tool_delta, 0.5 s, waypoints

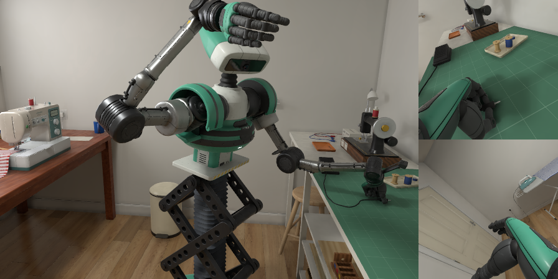R 132 -66 665, 92 20 -34, -36 9 -93, 96, tips 15 -12 123, 21 106 124, 4 106 125, -13 107 122, -28 104 102. L 702 559 1212, 37 93 -7, -17 0 -99, 1, tips 18 -34 106, 19 -56 108, 6 -44 69, -10 -40 61, -21 -40 56. Base. Camera 555, 0 25 97, 100 -1 0

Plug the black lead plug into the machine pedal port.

R500500500 L502488442499501504499t501491495i502510494m500500495r500499496l500500497 B500500500
